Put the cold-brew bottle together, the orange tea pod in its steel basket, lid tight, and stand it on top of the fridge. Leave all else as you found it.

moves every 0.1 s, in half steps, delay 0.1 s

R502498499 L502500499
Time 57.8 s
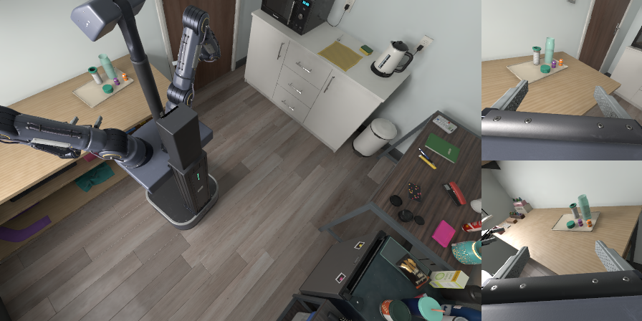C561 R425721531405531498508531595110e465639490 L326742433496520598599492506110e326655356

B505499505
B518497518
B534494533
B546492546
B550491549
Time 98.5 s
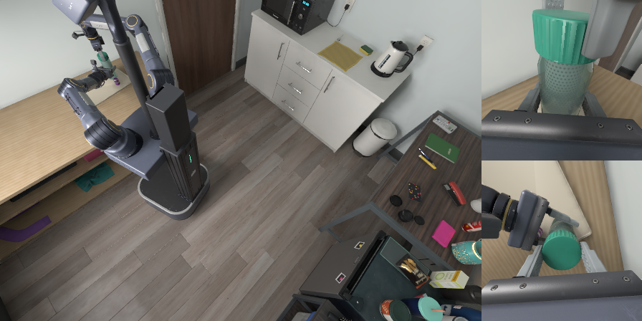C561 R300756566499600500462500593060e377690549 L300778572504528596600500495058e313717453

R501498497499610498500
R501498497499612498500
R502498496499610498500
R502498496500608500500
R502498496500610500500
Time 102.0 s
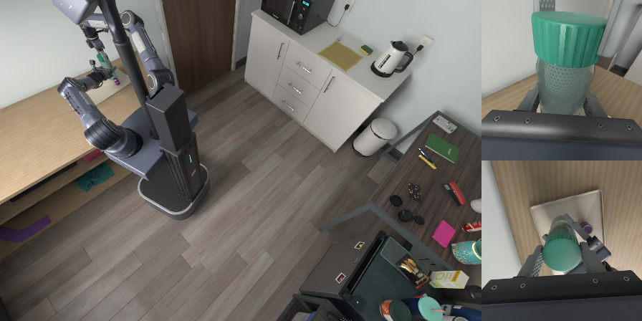C561 R300756565501600499571499429059e374682545 L301778571510529595600498490061e313716453

hold
hold
hold
hold
hold
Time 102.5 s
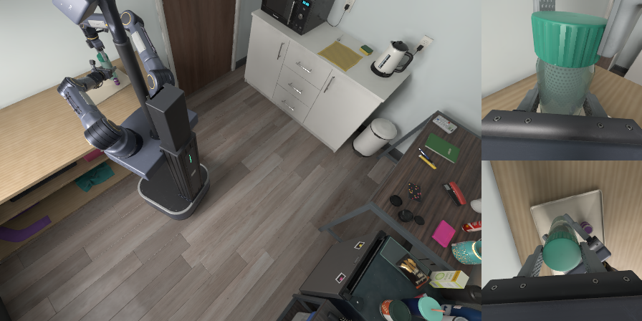C561 R300756565501600499571499429059e374682545 L301778571510529595600498490061e313716453

hold
hold
hold
hold
hold
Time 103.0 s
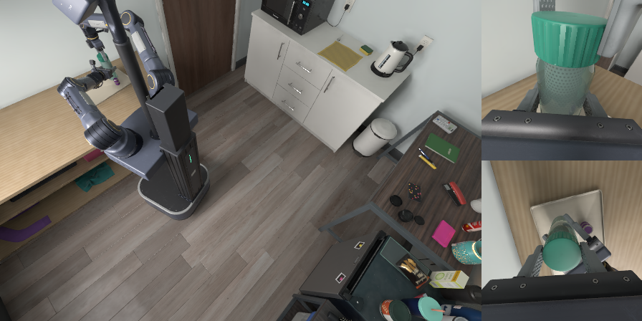C561 R300756565501600499571499429059e374682545 L301778571510529595600498490061e313716453

hold
hold
hold
hold
hold
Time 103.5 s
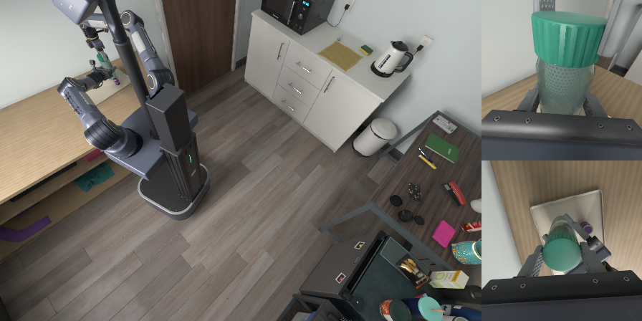C561 R300756565501600499571499429059e374682545 L301778571510529595600498491061e313716453

hold
hold
hold
hold
hold
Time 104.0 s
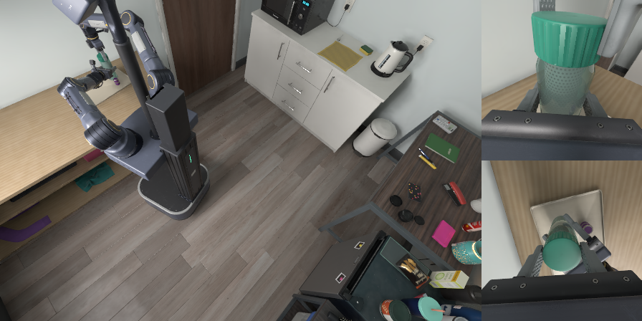C561 R300756565501600499571499429059e374682545 L301778571510529595600498491061e313716453

hold
hold
hold
hold
hold
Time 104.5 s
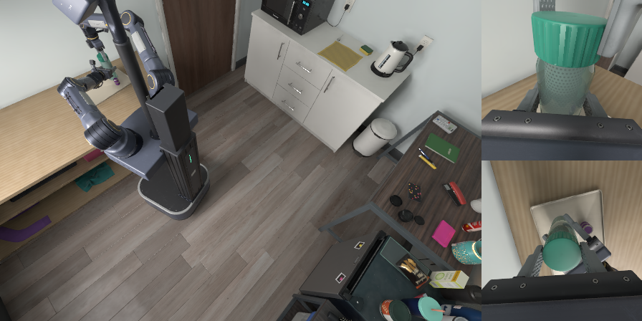C561 R300756565501600499571499429059e374682545 L301778571510529595600498491061e313716453

hold
hold
R497498502501512502519
hold
hold
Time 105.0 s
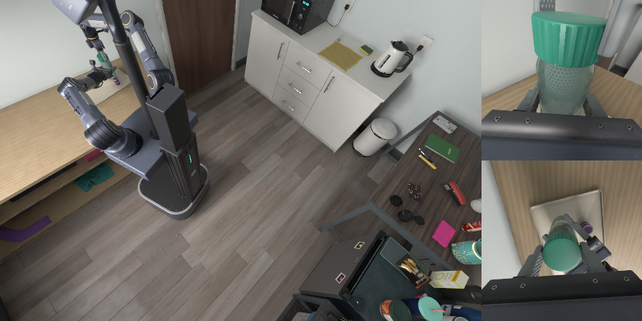C561 R300756565501600499571498429059e374682545 L301778571509529595600498491061e313716453

hold
hold
hold
hold
hold
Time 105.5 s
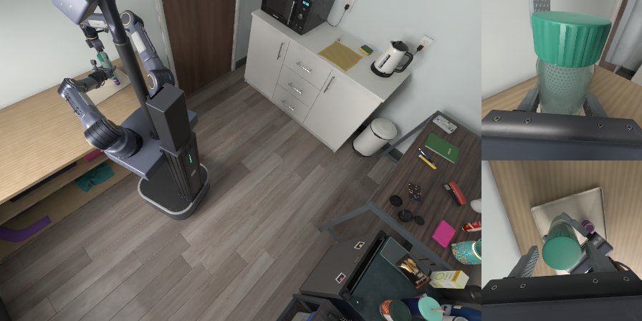C561 R300756566500600499567499426078e374682544 L300778572504528596600500496061e313717453

hold
hold
hold
hold
R501480497501494502500
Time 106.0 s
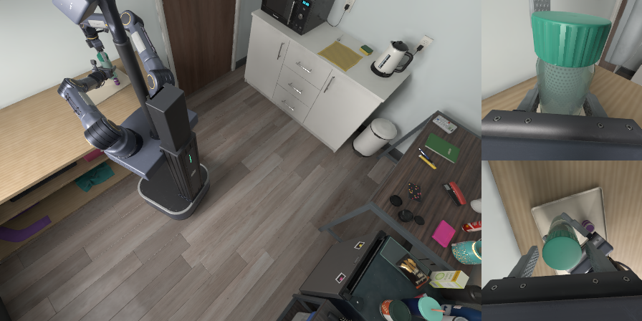C561 R300756566500600499567499426078e374682545 L300778572504528596600500496061e313717453

R501458497501486502500
R502430496502476499500
R506414494503468498532
R513410483516456500500
R526424469532450503500
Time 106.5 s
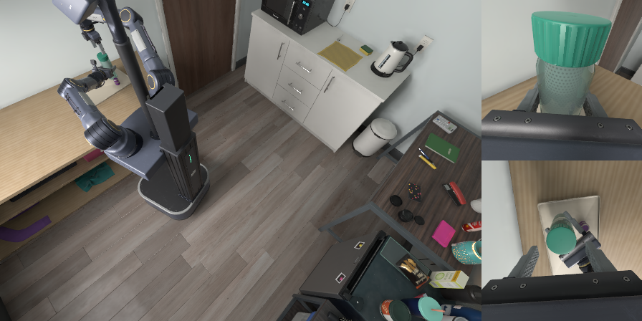C561 R300741565500600502580501440078e375677543 L300778572504528596600500496061e313717453

R535440457544446505500
R540454454550448506500
R540464449551450505500
R539466448551450505500
R538466446551450505500
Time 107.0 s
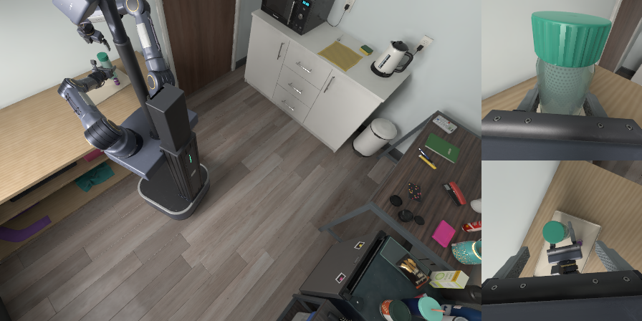C561 R309728555487591539597520486110e391656535 L300778572504528596600500496061e313717453

R538464446550450506500
R537462444550450506500 L501482497
R538462441551450505500 L500464496500498500500
R537462440551450505500 L500438496503494501500
R534462439551450505500 L499422489503492501500
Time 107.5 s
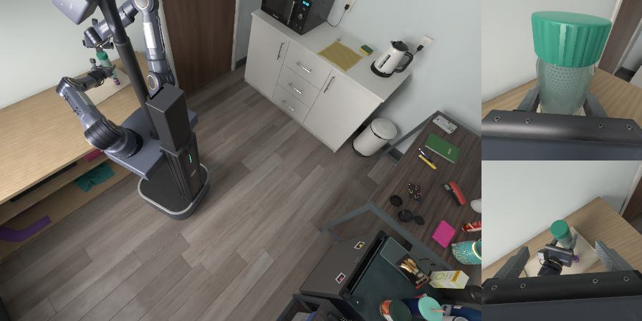C561 R318719541458565563590519539110e407642522 L300774572503528596600500497061e312715452

R532466443547454505500 L499408473502492499500e476424470
R529468449541458504500 L499402454500490500500e482398464
R523474459532468503500 L501416428500488500500e495380459
R515482470523480503500 L501440405500488500500
R507490484511490503500 L496464387500488500500
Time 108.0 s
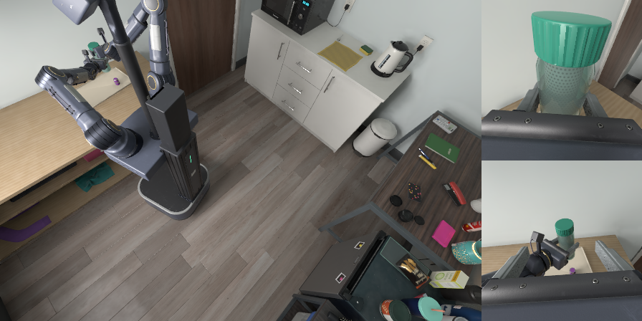C561 R325712529433540563569502572110e420637512 L299753561494528596600500506061e308693444

L495486383500488500500
L494496381500490500500
L495498383500490500500
L495496378500490500500
L497498377500490500500
